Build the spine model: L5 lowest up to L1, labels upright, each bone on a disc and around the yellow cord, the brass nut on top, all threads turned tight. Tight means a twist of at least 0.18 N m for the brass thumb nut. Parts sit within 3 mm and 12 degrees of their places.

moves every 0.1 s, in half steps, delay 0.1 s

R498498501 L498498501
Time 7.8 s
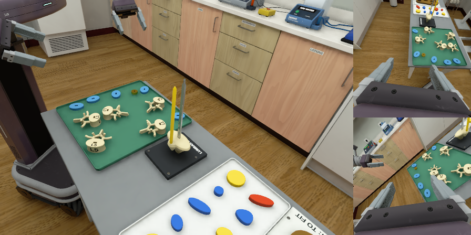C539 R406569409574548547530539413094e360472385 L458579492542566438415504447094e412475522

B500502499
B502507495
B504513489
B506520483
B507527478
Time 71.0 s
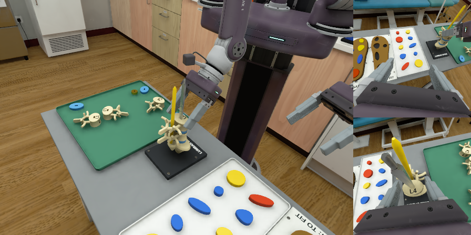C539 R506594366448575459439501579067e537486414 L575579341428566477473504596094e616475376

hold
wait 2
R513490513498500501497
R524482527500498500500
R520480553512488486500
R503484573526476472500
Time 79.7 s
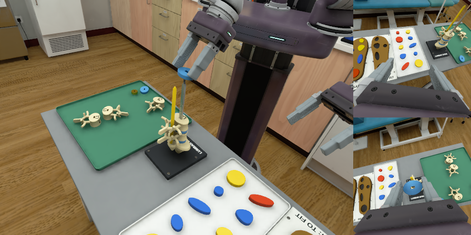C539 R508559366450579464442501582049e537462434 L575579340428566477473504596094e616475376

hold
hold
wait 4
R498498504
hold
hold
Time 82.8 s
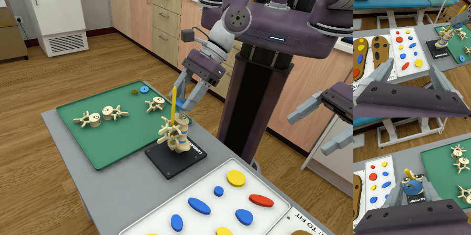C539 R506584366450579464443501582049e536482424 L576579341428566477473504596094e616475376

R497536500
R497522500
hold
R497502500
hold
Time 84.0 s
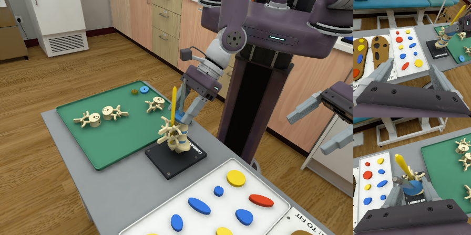C539 R506591365450579464443502582049e536486423 L575579341428566477473504596094e616475376

hold
hold
R500498503500500500515
hold
hold
hold
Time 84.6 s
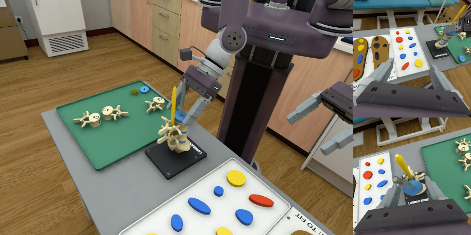C539 R506591365450579464443502582064e536486423 L575579341428566477473504596094e616475376

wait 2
R515492513500500500497
R529484531502500499500
R514482560505500491500
R483488579512500483500
R437504576516500478500
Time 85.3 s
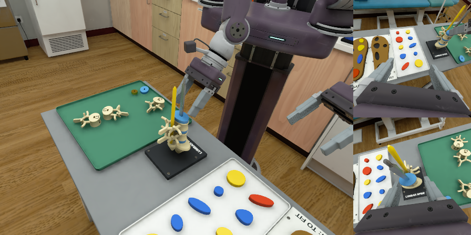C539 R508588376455583467443502582061e535480429 L575579341428566477473504596094e616475376

R398518558516498478500
R381526546515482481500
R379526540515462486500
R381524542511448491500
R383522545506442495500
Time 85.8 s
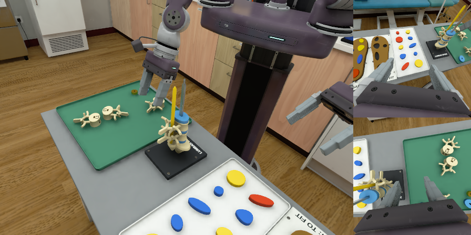C539 R482594387474592472429501570061e516479432 L575579340428566477473504596094e616475376

R384522552500438500500
R386524555494436505500
R398526561481438507500
R409530563469442509500
R431540548462454509500e441592561 Le499500498
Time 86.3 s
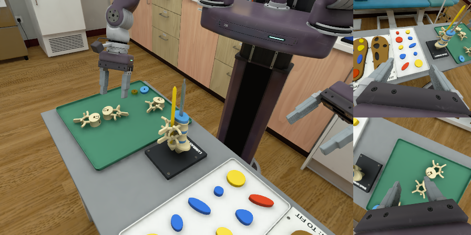C539 R452601401493589455402503520061e495492446 L575579341428566477473504596094e616475376

R454552528464466505500
R476550511475480504500
R492538503487492503500
R501520502
R503504500
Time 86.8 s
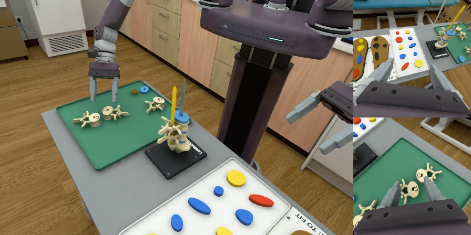C539 R443612407503576436400501497061e484513457 L575579341428566477473504596094e616475376

hold
hold
hold
hold
hold
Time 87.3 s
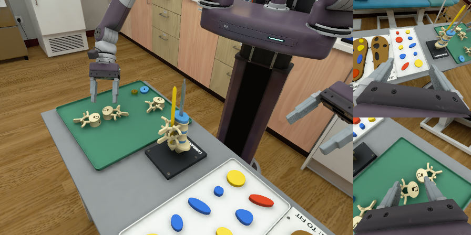C539 R443612407502576436400501497061e484514457 L575579341428566477473504596094e616475376

R503498500
hold
R503498500
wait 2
R501498502498500501485
hold
R501498502500500500500
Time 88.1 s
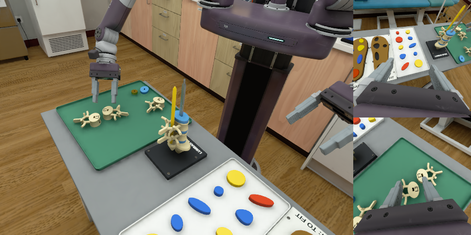C539 R444612406502576435400500497046e484514457 L575579341428566477473504596094e616475376

hold
hold
hold
R505520504500498500500
R508540504
R505546504
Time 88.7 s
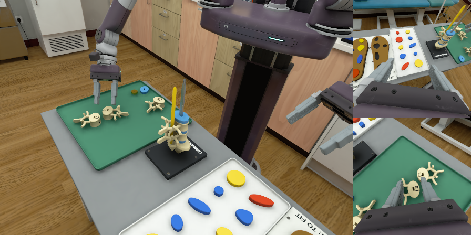C539 R444615407503576435400501496046e483516457 L575579341428566477473504596094e616475376

R502540503
R500522503
hold
R501498502
R503498500
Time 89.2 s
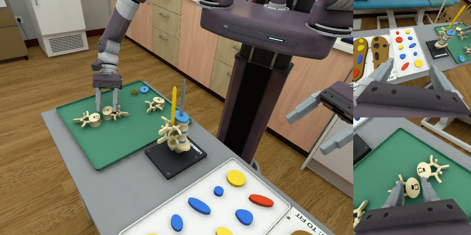C539 R444622407503576435400500496046e482523456 L575579341428566477473504596094e616475376

R503498500500500500486
hold
hold
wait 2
R500498500500500500497
hold
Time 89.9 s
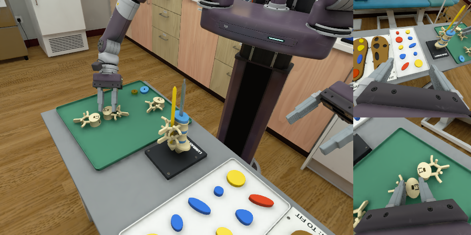C539 R444622407503576435400501496035e482523456 L575579341428566477473504596094e616475376

hold
hold
R505488509498512501500
R509480518498526501500
R512482526500544500500e537464512 Le501500502
R512490531499556498500
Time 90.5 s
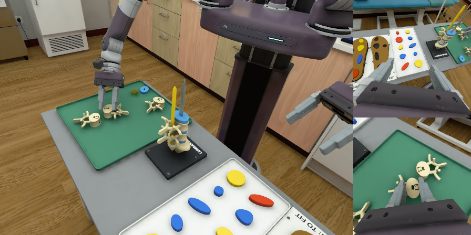C539 R445621409496576435400500506035e485520458 L575579341428566477473504596094e616475376

R495498529500558500500
R477506520500550500500e507490492
R475512510502536499500e494502489
R480516503500522500500e495512491
R490512500
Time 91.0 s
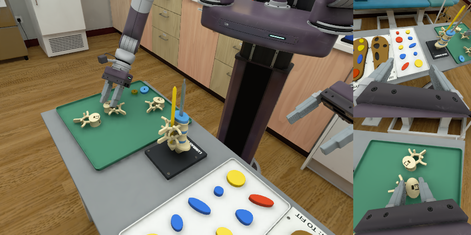C539 R442621414469576443413501549035e491516458 L575579341428566477473504596094e616475376

R497500500500502500497
R501498502500500500500
hold
hold
hold
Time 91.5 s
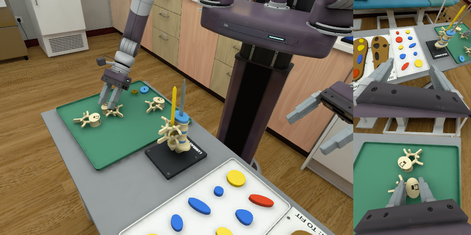C539 R441622414466576444415501553035e490517457 L575579341428566477473504596094e616475376

R501498502500500500511
hold
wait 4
R503476500500500500522
R503456500500496500500
R503448498498476501500
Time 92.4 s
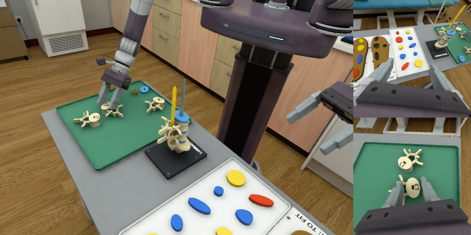C539 R441621414466576444415501553052e491515457 L575579341428566477473504596094e616475376

R506452498498456501500
R508456497498442501500
R510460497500436500500
R512464499499434498500e440476504 Le501500502
R511464501499432498500
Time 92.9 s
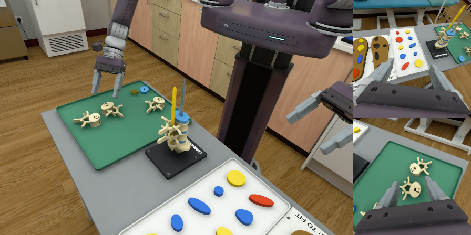C539 R443608413493575435401500510068e479504460 L575579341428566477473504596094e616475376

R507466502499434498500
R505472504499434498500
R501492504499434498500
R501514504499434498500
R504528505499436498500
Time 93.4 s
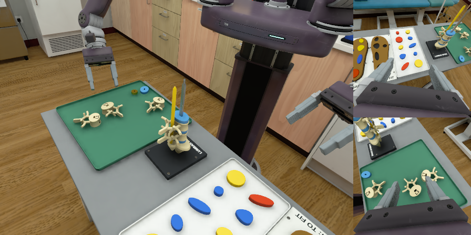C539 R444602414529575440410500456068e471507458 L575579341428566477473504596094e616475376

R505532506498440501500
R506530508498448501500
R508526507500460500500
R505526504500476500500
R503524500500488500500
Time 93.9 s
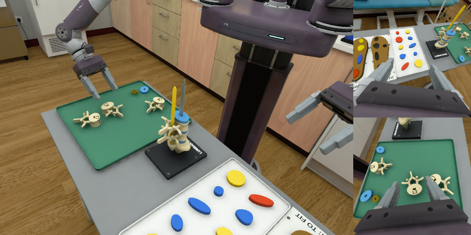C539 R445611416556574463445501417068e465528452 L575579341428566477473504596094e616475376

R503514500
hold
R501498502498500501500
hold
hold
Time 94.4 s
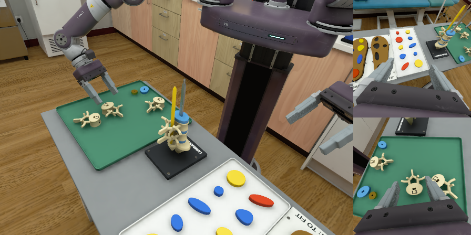C539 R445614416557574465448500415068e465531452 L575579341428566477473504596094e616475376

R500522500
R500544500501502502500
R503550500
R500542500
R501526502500500500500
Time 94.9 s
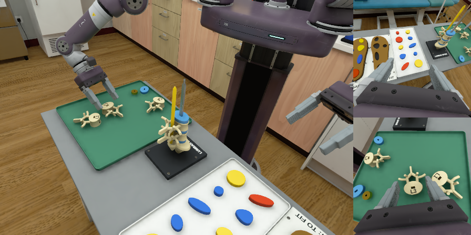C539 R445621415557574465447501415068e466539452 L575579341428566477473504596094e616475376

R503508500
hold
hold
R501498502500500500479
R501498502
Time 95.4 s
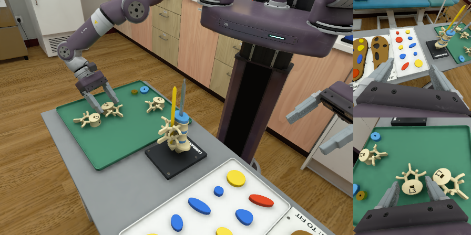C539 R445624415557574465447501415068e467545452 L575579341428566477473504596094e616475376

hold
hold
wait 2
R503476500
R504452499501502502500
R508432491504512505500
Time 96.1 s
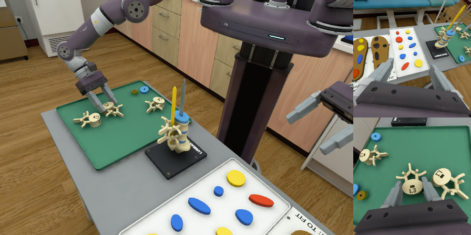C539 R445623415557574465447501415050e467543452 L575579341428566477473504596094e616475376

R517424487506522508500
R525418480507530509500
R540410469510542510500
R554406456511554511500
R565410450513560510500
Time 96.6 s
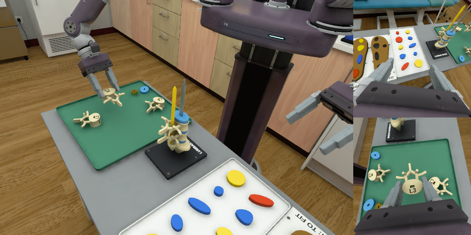C539 R449604410542580458429500430050e472509451 L575579341428566477473504596094e616475376

R571418451513562507500
R569424452512564503500
R568426450508566501500
R566426451506566501500
R567428453502564499500
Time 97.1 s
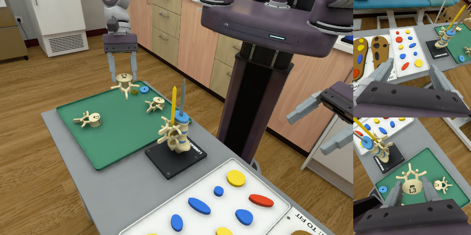C539 R467583397509588453402500481050e497477447 L575579341428566477473504596094e616475376

R567426453499564498500
R569426452494564499500
R570426451490564503500
R572432447486562505500
R578440444483560508500e569482497
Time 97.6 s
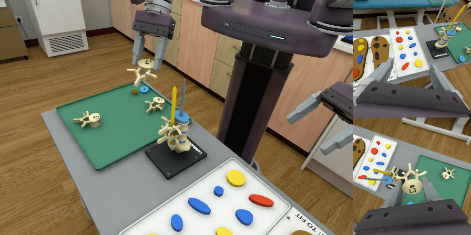C539 R487562382476586454411500546050e524457446 L575579341428566477473504596094e616475376

R582454442481556512500e563498484
R578476450484546515500e553510461
R563494454485532514500e545518447
R544510469491516507500e531522458
R527514482495506504500e518518474
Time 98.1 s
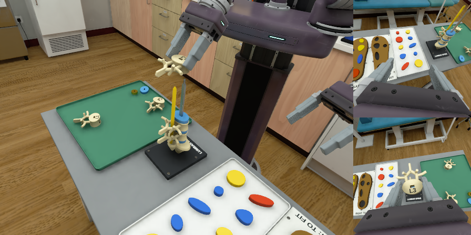C539 R506555368449575459438501578050e537460437 L575579341428566477473504596094e616475377

R511510494e507510487
Re502502496
hold
hold
hold
